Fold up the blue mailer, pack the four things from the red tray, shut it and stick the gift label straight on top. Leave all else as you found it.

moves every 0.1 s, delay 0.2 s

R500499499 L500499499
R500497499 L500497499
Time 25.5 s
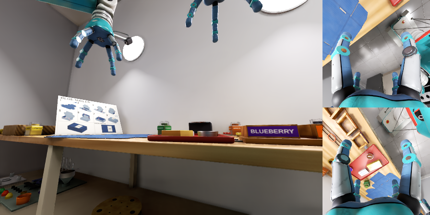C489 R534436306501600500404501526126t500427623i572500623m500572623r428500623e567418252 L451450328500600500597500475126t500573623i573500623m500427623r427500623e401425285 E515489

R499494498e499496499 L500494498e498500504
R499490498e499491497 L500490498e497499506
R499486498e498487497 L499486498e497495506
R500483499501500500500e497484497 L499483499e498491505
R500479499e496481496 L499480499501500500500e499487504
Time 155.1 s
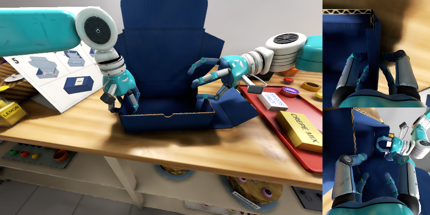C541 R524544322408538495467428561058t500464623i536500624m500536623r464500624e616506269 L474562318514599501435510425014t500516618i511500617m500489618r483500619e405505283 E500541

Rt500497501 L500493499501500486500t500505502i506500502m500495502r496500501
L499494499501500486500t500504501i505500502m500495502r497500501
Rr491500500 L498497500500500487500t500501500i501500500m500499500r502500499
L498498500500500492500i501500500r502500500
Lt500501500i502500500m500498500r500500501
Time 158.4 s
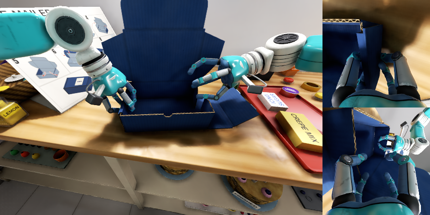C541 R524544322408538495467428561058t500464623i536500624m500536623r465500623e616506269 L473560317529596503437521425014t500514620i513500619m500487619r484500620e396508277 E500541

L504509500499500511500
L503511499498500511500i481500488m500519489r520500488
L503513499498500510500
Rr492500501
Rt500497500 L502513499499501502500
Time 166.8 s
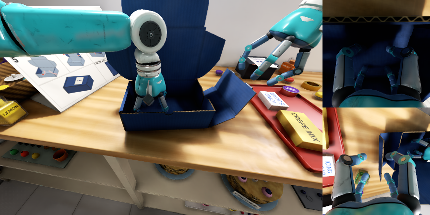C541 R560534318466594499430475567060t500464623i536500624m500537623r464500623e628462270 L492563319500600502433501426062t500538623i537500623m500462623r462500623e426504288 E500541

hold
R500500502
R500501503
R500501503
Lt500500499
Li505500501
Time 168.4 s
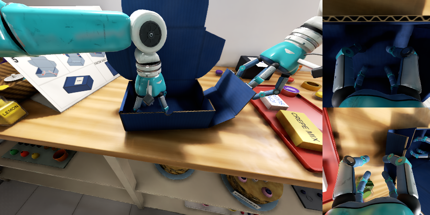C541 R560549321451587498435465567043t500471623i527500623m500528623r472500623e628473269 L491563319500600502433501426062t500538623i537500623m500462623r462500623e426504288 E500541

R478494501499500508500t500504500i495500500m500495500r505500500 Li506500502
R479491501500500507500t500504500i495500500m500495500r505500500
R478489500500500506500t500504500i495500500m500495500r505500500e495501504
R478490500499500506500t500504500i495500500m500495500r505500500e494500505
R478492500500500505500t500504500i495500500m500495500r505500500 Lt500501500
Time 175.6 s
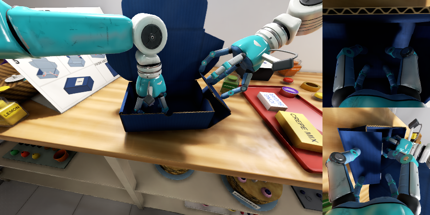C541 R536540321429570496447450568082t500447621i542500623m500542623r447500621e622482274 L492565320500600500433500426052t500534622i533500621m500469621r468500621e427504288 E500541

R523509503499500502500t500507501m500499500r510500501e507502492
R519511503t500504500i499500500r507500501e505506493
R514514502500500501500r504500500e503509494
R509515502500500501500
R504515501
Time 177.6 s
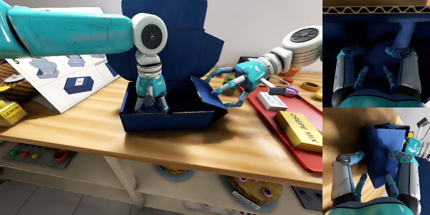C541 R539552322419559496455443569070t500458623i541500623m500542623r458500623e622495269 L492565320500600501433501426055t500535622i534500622m500467621r467500621e427504288 E500541

R482499501e492499508
R483503501500500496500
R486506501500500492500r501500500
R493505501500500493500
R496502500
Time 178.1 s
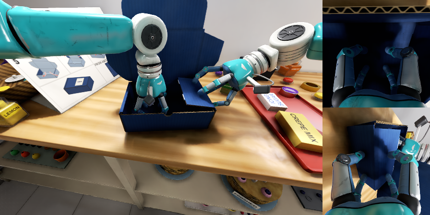C541 R530551321421561496453444569070t500458623i541500623m500542623r457500623e618494273 L492565320500600501433501426055t500535622i534500622m500467621r467500621e427504288 E500541

hold
R497501500500499501500r502500501
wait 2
R497503500499499497500t500504500i496500500m500496500r505500500
R496504500499499493500t500512500i488500500m500488500r512500500
R496504501500499491500i500500501m500491500
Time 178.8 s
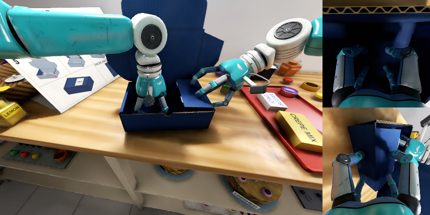C541 R529552321424565497451446569070t500458623i541500623m500542623r457500623e617492275 L492565320500600501433501426055t500535622i534500622m500467621r467500621e427504288 E500541

R497504501500500491500t500512500i502500500m500502500r512500500
R496504501500500492500t500501499i498500499m500498499r502500499
R496504501500500492500t500503499i490500498m500492498r505500499
R496506501500500491500t500503498i488500498m500488498r506500498
R498508501500500491500t500504499m500490498
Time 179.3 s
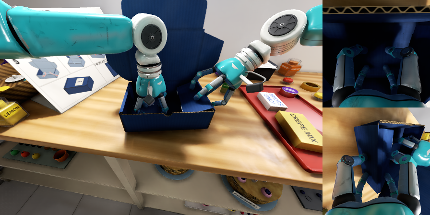C541 R529554321435576497443454568059t500466624i539500623m500538623r464500623e614485280 L492565320500600501433501426055t500535622i534500622m500467621r467500621e427504288 E500541

R499509500500500491500
R500510501500500491500e487492510
R501511501500500493500
R502512501500500495500t500506499i493500499m500493499r507500499
R502512501t500507499i492500498m500492499r508500499
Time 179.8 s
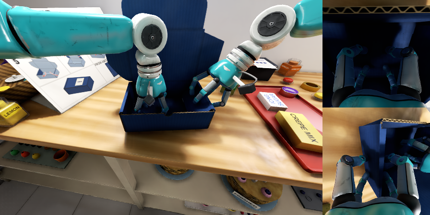C541 R529557321449586497436464568047t500469622i529500622m500529621r468500622e609480284 L492565320500600501433501426055t500535622i534500622m500467621r467500621e427504288 E500541

R503511501t500507498i490500497m500490498r509500498
R502511501t500507499i490500498m500490498r510500498
R501511500m500491498r509500498
R501514499499500499500i491500498
R501517499
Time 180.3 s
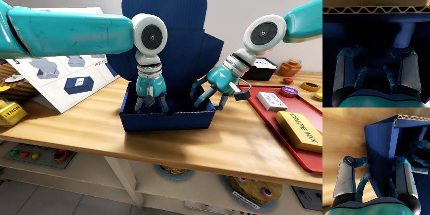C541 R530562321452588498435466568035t500475621i524500621m500524621r474500621e607481285 L492565320500600501433501426055t500535622i534500622m500467622r467500621e427504288 E500541

Rm500490497
Rr507500499
hold
hold
R498509499498499493500t500502500i495500499m500495499r504500500
R496504500499500486500t500499500i499500500m500499500r501500500
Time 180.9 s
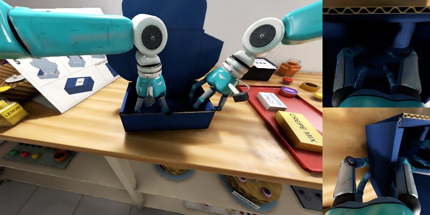C541 R530563322453588499435466568035t500476621i524500622m500525621r475500620e607482286 L492565320500600501433501426055t500535622i533500622m500467622r467500621e427504289 E500541

R495502500499500483500i501500500m500501500r499500500
R495500500500500484500t500499500e473484514
R496499500500500484500e473485512
R497499500500500485500i501500500e474488510
R498500501500500491500 L497514500
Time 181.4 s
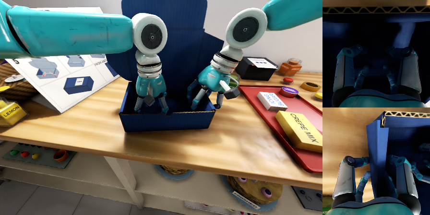C541 R529562321477597499428483567038t500474621i525500622m500526622r473500621e598475291 L492565320500600501433501426055t500535622i534500622m500467621r467500621e427504288 E500541

hold
Rt500502499
hold
Rt500501500i498500500m500498500r501500501
Rt500509497i486500495m500486495r513500496
R501500501t500517493i475500488m500475488r524500490
Rt500520491i473500486m500473486r527500487
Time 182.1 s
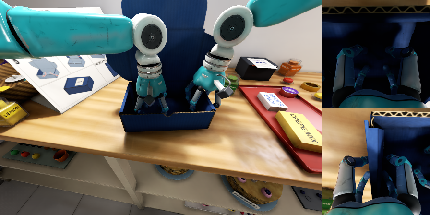C541 R529563321487599499426491567039t500473622i526500622m500526622r473500621e591472294 L492565320500600501433500426055t500535622i534500622m500467622r467500621e427504288 E500541

R502499500i476500487m500476487
R503499501500500504500i479500488m500478488r525500487
R504499502500500509500t500513494i485500492m500484492r520500490
R504498501499500511500t500507497i492500496m499492496r513500494
R503498501499500512500t500504498m499492496
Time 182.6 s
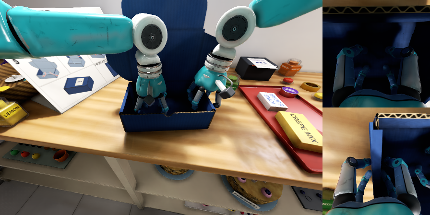C541 R530563321485599499427490567023t500480620i516500619m500517619r479500620e593472293 L492565320500600501433501426055t500535622i534500622m500467622r467500621e427504288 E500541

R503498502499500512500t500505498i490499495m499489495r513499494
R504498502499500512500t500507497i486499492m499485492r516499492
R503498501499500511500t500509496i482499490m499482489r518499490
R503497501500500509500t500508496i482500489m499481488r519500490
R502497501500500506500m499482488r518500489
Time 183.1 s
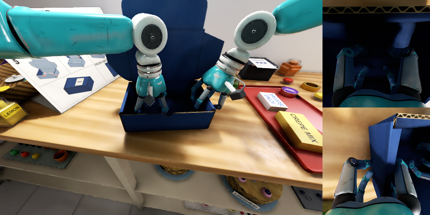C541 R531563321464593498431475568020t500483619i517500620m500517620r482500619e603477288 L492565320500600501433500426055t500535622i534500622m500467622r467500621e427504288 E500541

Rm499482489
Rm499483489r518500490
Rm499483489r519500489
Rm499483489
R501498501500500499500
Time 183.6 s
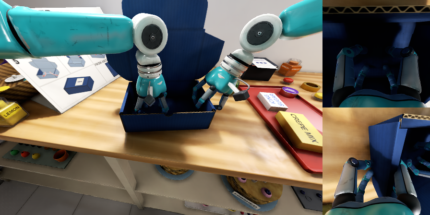C541 R531563321460591498432472567018t500484619i516500619m500516620r482500619e605479287 L492565320500600501433501426055t500535622i534500622m500467622r467500621e427504288 E500541

R500499501500500495500
R500500501500500492500m499483489
R499501501500500491500t500505497m499484490e485490508
R498503501500500490500i486500492m499486492
R498505500501500489500i487500492m499487492
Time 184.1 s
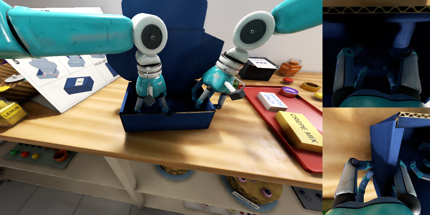C541 R531563321470595498429479567014t500486618i513500618m500513618r484500618e601477289 L492565320500600501433500426055t500535622i534500622m500467622r467500621e427504288 E500541

R498506500501500489500i488500493m499487493
R498508499500500489500m498488493
R498511499499500489500i489500494m498489494
R498514498499500490500i490500495m498489494
R499513498499500493500t500506497i488500493m500488493r514500493
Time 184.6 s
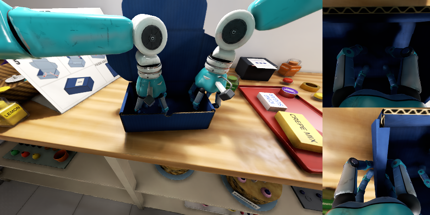C541 R531564322490600500427493568012t500486618i511500617m500512617r485500617e591472294 L492565320500600501433501426055t500535622i534500622m500467622r467500621e427504288 E500541

L497515500
hold
R500512499499499500500
R500511499499499501500t500504499i491500495m500491495r511500495
R499508499498499506500t500501500i496500498m500495498r506500498
R499505499498499512500t500498502i499500500m500498500r503500500
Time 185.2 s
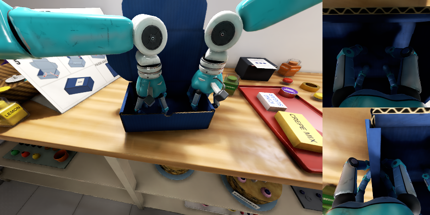C541 R531565322499600501426498568012t500486617i511500616m500512617r485500617e586472295 L492565320500600501433501426055t500535622i533500622m500467622r467500621e427504288 E500541

R499501499498499515500t500496502i501500501m500501501r500500501
R498498500499500516500t500495503i503500502m500503502r499500502
R498495500499500516500i504500502m500503501r498500501
R499493501499499515500t500496501i504500501m500504501r498500501
R499493502499499515500t500503500i498500500m500498500r504500499e520507490
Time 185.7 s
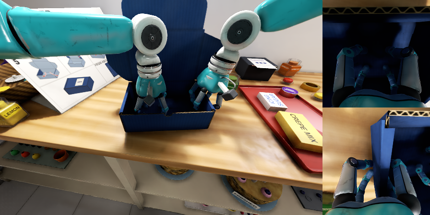C541 R531564321479598499428485568017t500482619i513500618m500513618r483500619e596474292 L492565320500600501433501426055t500535622i534500622m500467622r467500621e427504288 E500541

R500495501499500514500
R500497501500500509500t500508498i492500497m500492497r511500496
Rt500506498i495500498m500494498r510500497
Rt500502500i499500500m500498500r505500499
Rt500500501i502500501m500502501r502500500
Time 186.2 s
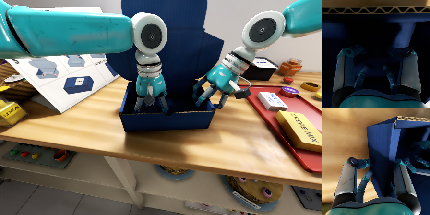C541 R531561321457590498433470568020t500481621i514500619m500514620r480500621e606478286 L492565320500600501433500426055t500535622i534500622m500467622r467500621e427504288 E500541

Rt500501500i501500501m500501500r503500499
Rt500508496i491500495m500491495r513500494
R499500502t500515491i481500488m500480487r523500487
Rt500517490i479500486m500479486r525500485
Rt500515491i481500487m500481487
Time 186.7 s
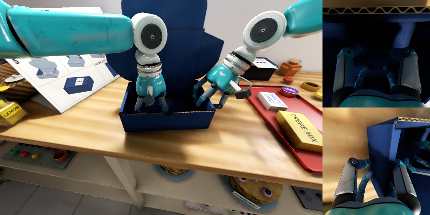C541 R531561321457590498433469568019t500482621i514500619m500514620r480500621e606478286 L492565320500600501433500426055t500535622i534500622m500467622r467500621e427504288 E500541

R499499501i481500488m500481488
hold
hold
R499502501500500496500
R498504501500500491500
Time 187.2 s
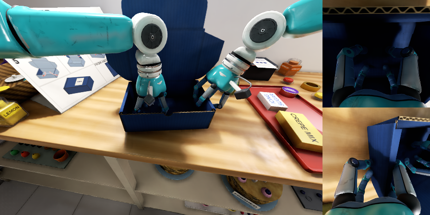C541 R531561321457590498433470568016t500483620i513500619m500513619r481500621e606478287 L492565320500600501433501426055t500535622i534500622m500467622r467500621e427504288 E500541

R497505501500500490500
R497506501500500490500
R497508501500500489500
R497509500499500489500t500513493i484500489m500484490
R497511500499500489500
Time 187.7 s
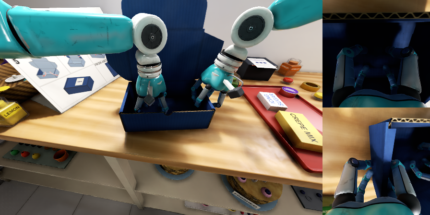C541 R530562322473596499429481567013t500484619i511500618m500511618r482500620e600474290 L492565320500600501433501426055t500535622i534500622m500467622r467500621e427504288 E500541

R497513499500500489500i485500491m500486492
R497516499500500489500i485500491m500485491r521500488
R497518498499500489500
R498517498
R499516499498499498500
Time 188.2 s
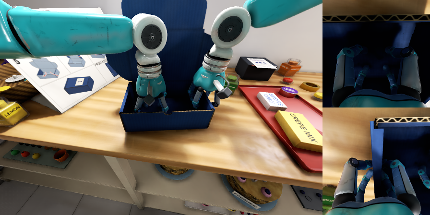C541 R530563322494600501427495568012t500485619i509500617m500510617r483500619e589471295 L492565320500600501433501426055t500535622i533500622m500467622r467500621e427504289 E500541

hold
hold
R499516498499500500500 E498500
E482499
E454496
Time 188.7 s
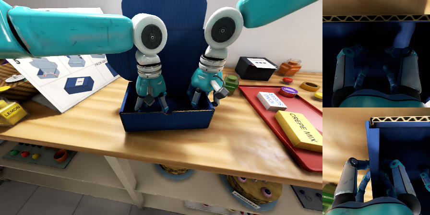C541 R530563322498600501426498567012t500485619i509500617m500510617r483500619e586471296 L492565320500600501433501426055t500535622i533500622m500467622r467500621e427504289 E500541

E428493
E417492
E430493
hold
hold
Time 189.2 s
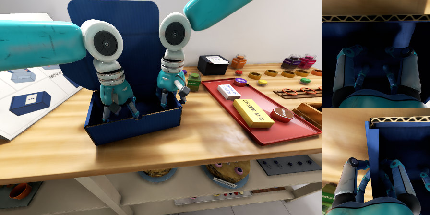C540 R501564327498600501410498543012t500485619i509500617m500510617r483500619e562472317 L465565314500600501457501410055t500535622i533500622m500467622r467500621e412505265 E483540

hold
hold
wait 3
R499501502500500500500
hold
R498502502
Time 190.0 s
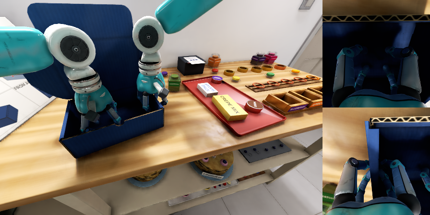C539 R491564326498600500406498534012t500485619i509500617m500510617r483500619e553472323 L456566310500600501467501406055t500535622i533500622m500467622r467500621e409505256 E477539

hold
R499500501
hold
hold
hold
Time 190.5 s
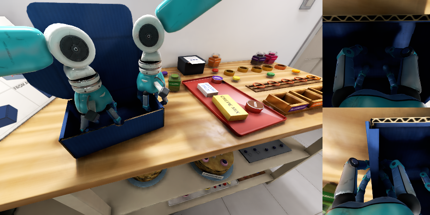C539 R491564326498600501406498534012t500484619i509500618m500510618r484500619e553471323 L456565309500600501467501406055t500535622i534500622m500467622r467500621e409505255 E477539

R499500501
Ri485500489m500484489
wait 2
Rt500511494i486500490m500486490r518500489 L498503498t500498501m500501501r499500501
Rt500505498i493500496m500493496r509500496 L498489498t500492500i495500500m500509500r508500500
R500503500498500502500t500499500i501500500m500501500r499500500 L498468499t500483496i481500495m500522494r521500494
R502506498496500504500t500498500i502500500m500502500r498500500 L499451499501501500500t500476490i468500486m500533485r532500485
R503503498496500506500t500497500i503500500m500503500r497500500 L496451498501505500500t500502502i502500502m500497502r497500502
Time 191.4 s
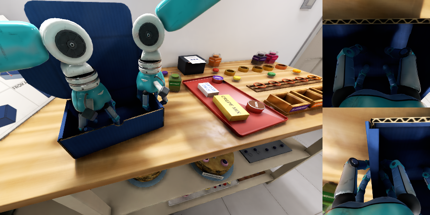C539 R491563326497600500406498533012t500484619i510500618m500510618r484500620e554471322 L456562308500600500467500406048t500531622i533500622m500470622r469500622e408504254 E477539

Rt500496501i504500501m500504501r496500501 L495471498501505500500t500505505i505500505m500491506r492500506
R501500499t500487502i517500503m500516503r488500502 L497490498t500502503i501500503m500497504r498500504
Rt500474503i531500504m500529504r479500503 Lt500503502i504500503m500494503r495500503
Rt500470503i535500504m500534504r472500503 Lt500501500i502500501
Rt500472502i534500503m500534503r469500502
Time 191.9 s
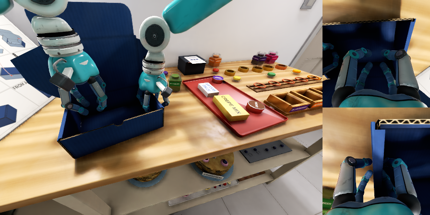C539 R491564325492600496406494534030t500475620i519500620m500519619r476500621e558473323 L455546308500600502462502407028t500522622i521500621m500480621r480500621e403497256 E477539

R500498499t500478501i528500501m500529501r472500500 L500497499
R501496499500500501500t500486500i519500500r481500499 L500489499500503500500
R502493499499500503500t500491499m500511499 L498480498501506500500
R502488499500500501500t500496500 L492480495502511499500
R501484499501499498500t500497500m500502500r498500500 L487484493502515499500
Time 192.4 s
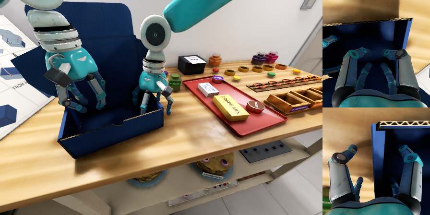C539 R491563325490599495406493534109t500439623i562500624m500561623r439500623e558473323 L454543308500600502460502409036t500525623i524500623m500475623r476500623e403496256 E477539

R499475499502500496500t500499500 L483489492502517499500
R500466499502500496500 L483492492502518499500
R508460502502501496500 L483494492503518499500
R516461504501503497500e514472499 L484494492503517499500
R523473506501505498500 L487495493502513500500
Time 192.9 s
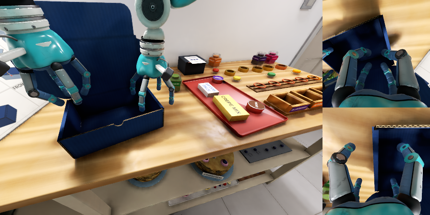C539 R492551325495600498406496533115t500436623i564500623m500564623r436500623e559465323 L447537305503600505435506424036t500525623i524500623m500475623r476500623e394492252 E477539

R528487508500506499500 L490497495501510500500
R531494509500506499500 L492497496501509500500
R531495509500505499500 L492497496501509499500
R531495505500505499500 L492497496501509499500
R532496502500505499500 L492497495501509500500
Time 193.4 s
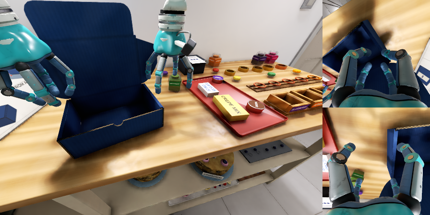C539 R506540330497600499409498542115t500436623i564500623m500564623r436500623e571456322 L440535302505600508419509441036t500525623i524500623m500475623r476500623e387490247 E477539

R532497501500504499500e526493494 L492496495501508500500
R532498501500504500500e525493493 L492496496501508500500
R531497499501504500500 L492497496502509499500
R532498497500504499500 L492497495502509499500
R532499496500503499500 L492497495501509500500
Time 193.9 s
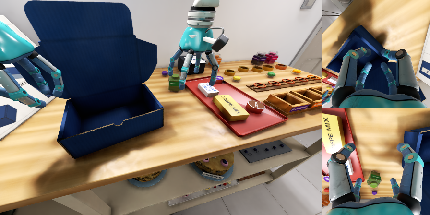C539 R523539332498600499413499550115t500436623i564500623m500564623r436500623e586453320 L436534300507599509411510456036t500525623i524500623m500475623r476500623e383489243 E477539

R532499497500503500500 L491496496501509500500
R532499496500503500500 L492496496501508500500
R532499495500503499500 L492496496501508500500
R532500495500503499500 L492497496501509499500
R532503496500503500500 L491497495502510499500
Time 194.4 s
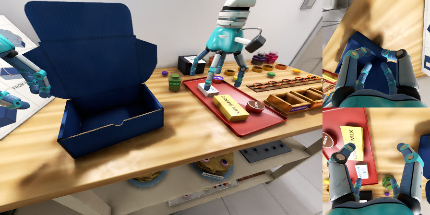C539 R540539330499600500416499555115t500436623i564500623m500564623r436500623e601451313 L431533298509599510405512471036t500525623i524500623m500475623r476500623e379488239 E477539

R532515496500503500500 L488496494502512499500
R530527496500503499500e512507493 L485495493502515500500
R518529497500502499500 L483494493503518499500
R505523499 L483494492503518499500
R500513500 L482495492502517499500
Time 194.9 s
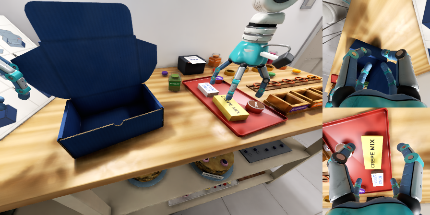C539 R557548328500600500420500559115t500436623i564500623m500564623r436500623e612452307 L424531295513599510401514495036t500525623i524500623m500475623r476500623e374487233 E477539

L483495493502517499500
L486495493502516500500
L488495494502513500500
L491496496501509499500
L495498497501506499500
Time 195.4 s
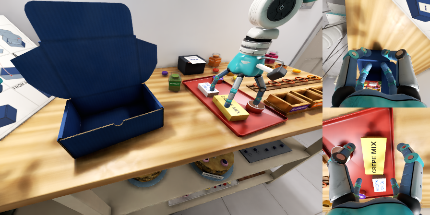C539 R557553328500600500420500560115t500436623i564500623m500564623r436500623e611455308 L416529292518598509405515527036t500525623i524500623m500475623r476500623e369484226 E477539

L498498498
hold
hold
hold
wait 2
R501498498
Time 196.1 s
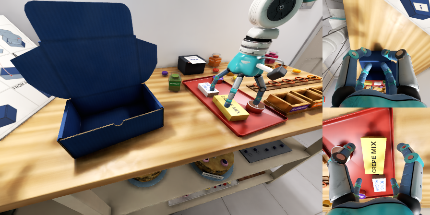C539 R557553328500600500420500560115t500436623i564500623m500564623r436500623e611455308 L414528291519598509407515534036t500525623i524500623m500475623r476500623e368484223 E477539

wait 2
L500499499
hold
R501499499
R503506501
R505515502501501500500
R505519502
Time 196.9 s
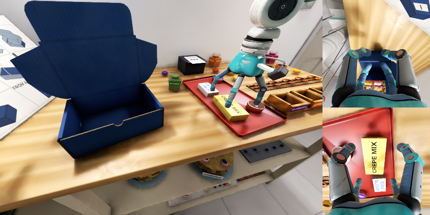C539 R557553328500600500420500560115t500436623i564500623m500564623r436500623e612455308 L414528291519598509407515534036t500525623i524500623m500475623r476500623e368484223 E477539

R503517502
R502515501
R501513499
R501507499
hold
